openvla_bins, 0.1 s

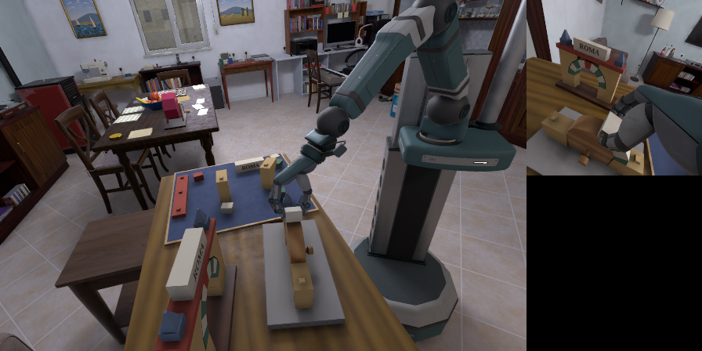R 72 89 627, 9 99 13, -100 8 4, 35, tips 15 20 124, 21 69 126, 5 71 125. Base. Camera 589, -9 -84 -53

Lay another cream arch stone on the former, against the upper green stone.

128 129 129 128 128 128 55 128 128 128 128 128 128 128 128 128 128 128 128
